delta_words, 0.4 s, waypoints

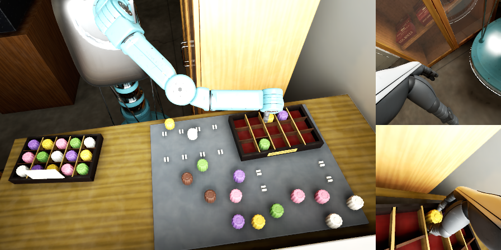R 272 769 584, 1 100 -1, 59 1 81, 19, tips 15 22 124, 15 70 125, 7 44 67. L -454 1149 1262, -32 94 -11, -89 -34 -30, 96, tips 15 12 123, 21 -106 124, 4 -106 125. Base. Camera 1642, -5 81 58, 100 6 0

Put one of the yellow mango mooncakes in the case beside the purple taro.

R right 0 open 4t500497500i500503500m500500500 L right 0 tipaway 0 B500500500
